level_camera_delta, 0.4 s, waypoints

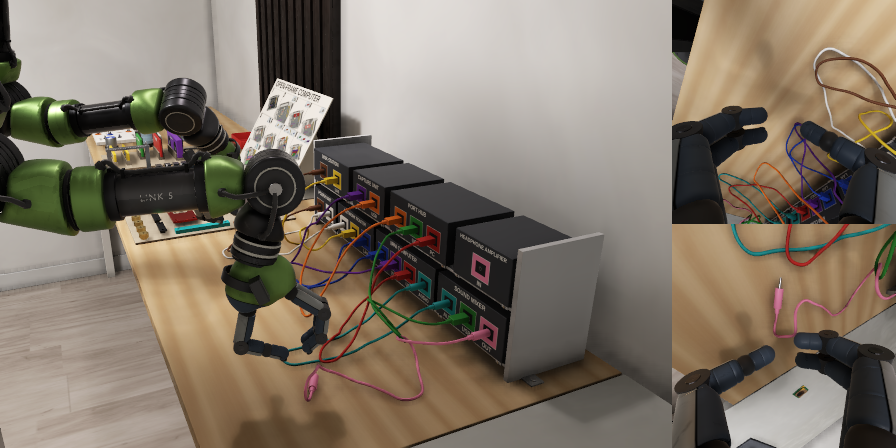R -51 450 694, 40 92 -4, 91 -39 16, 18, tips 0 -18 128, 12 18 130, -12 18 130. L -214 409 1101, 3 100 -2, 58 0 81, 32, tips 0 25 130, 12 -24 131, -12 -24 131. Base. Camera 1305, 0 36 93, 100 0 0

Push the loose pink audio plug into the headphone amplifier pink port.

R503496505479430511502t500498502i500501501m500500501 L500500500500500500501t500500500i500500500m500500500 B500500500
